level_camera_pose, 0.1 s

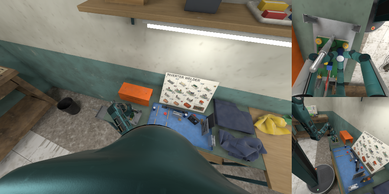R -150 777 313, -1 100 1, -68 0 -74, 17, tips 0 -17 151, 14 8 150, -15 9 151. Base. Camera 844, 0 84 54, 100 0 0
R463694328499600501432500426017t500500500i500500500m500500500 B500500500

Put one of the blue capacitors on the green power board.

R463696328499600500433499426023t500529482i465480470m536478468
